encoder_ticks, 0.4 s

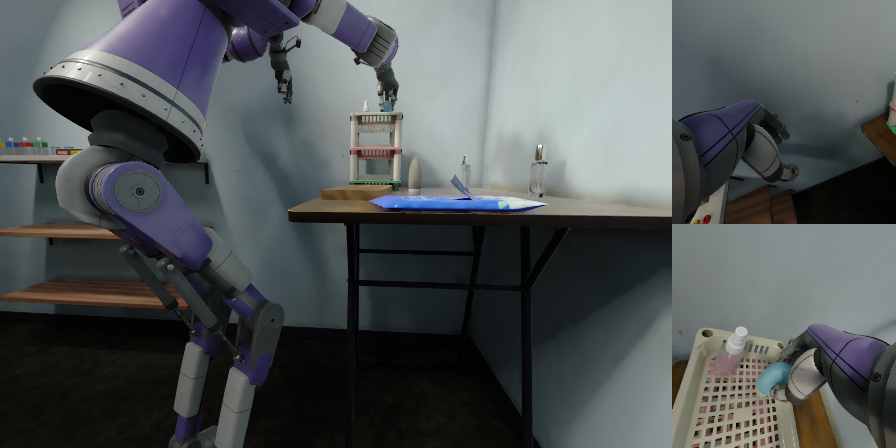R joints 108 13 -50 55 40 -81 29, 723 -103 1054, 0 0 -100, 100 1 0, 32, tips 16 22 125, 24 68 126, 7 69 125, -10 44 55. L joints 126 51 -79 113 64 -107 88, 525 228 1101, 0 0 -100, -82 -57 0, 43, tips 15 -18 124, 24 -75 125, 6 -76 125, -10 -40 66. Torso joints 416. Base. Camera -369 -665 806, 80 58 -16, 59 -81 0
3276,2195,1477,2673,2503,1123,2376,32,16,22,125,24,68,126,7,69,125,-10,44,55,3484,2630,1153,3332,2779,836,3051,43,15,-18,124,24,-75,125,6,-76,125,-10,-40,66,416,0,0,2048

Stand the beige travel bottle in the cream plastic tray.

3344,2182,1498,2633,2517,1077,2348,58,16,9,125,24,84,126,6,83,125,-10,41,64,3484,2630,1153,3332,2779,836,3051,43,15,-17,124,24,-75,125,6,-76,125,-10,-40,66,417,0,0,2048
